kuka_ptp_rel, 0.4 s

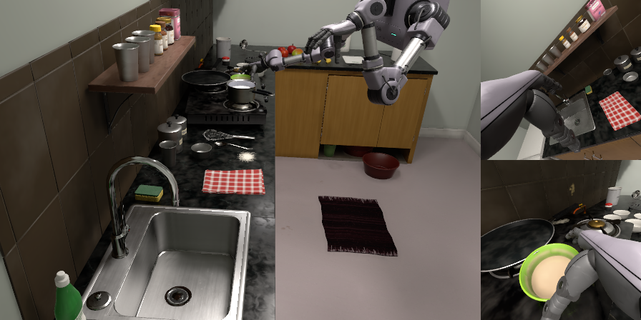R joints 17 36 47 10 -21 89, 541 -694 1006, 65 13 -75, 20 -98 0, 96, tips 15 -37 107, 29 132 105, 5 133 105, -19 133 101, -45 123 84. L joints 37 18 131 18 -111 4, 524 328 1399, 32 10 -94, -94 12 -31, 96, tips 15 12 123, 26 -105 124, 5 -106 125, -16 -106 122, -40 -102 103. Torso joints 671. Base. Camera 1143 1675 1762, -21 -85 -47, -97 23 2

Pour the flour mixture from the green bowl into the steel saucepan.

R: PTP_REL {A1 5.00, A2 -2.04, A3 -7.94, A4 -0.70, A5 3.76, A6 -2.96}
